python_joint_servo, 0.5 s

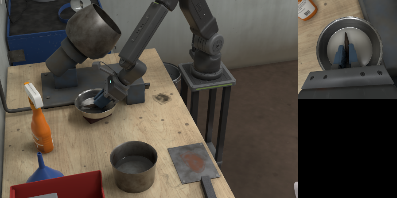R joints -28 26 108 105 -26 101, 462 173 965, 71 -10 -70, -14 -99 0, 11. Camera 576 1381 1835, -19 -79 -58, -97 24 -1
arm.servo_j([-0.491, 0.446, 1.883, 1.825, -0.454, 1.764])
arm.gripper.move(0.011)

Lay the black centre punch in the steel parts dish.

arm.servo_j([-0.490, 0.443, 1.882, 1.829, -0.454, 1.760])
arm.gripper.move(0.030)
